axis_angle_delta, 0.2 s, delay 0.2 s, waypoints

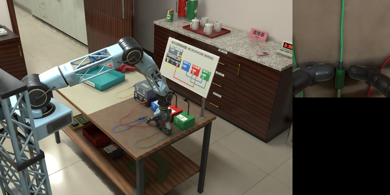R 784 -197 3, 1 3 -100, 20 98 3, 21, tips 0 -23 157, 30 124 157, 0 21 160, -30 124 157. Base. Camera -569 -1304 1280, 63 59 -51, 68 -73 0

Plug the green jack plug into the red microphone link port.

position: 0.0 0.0 -0.1; rotation: -0.46 -0.55 -0.70 0.7; gripper: 1.3; thumb: 0.0 0.4 0.1; index: 0.0 -0.1 0.0; middle: 0.0 -0.5 0.0; ring: 0.0 -0.1 0.1
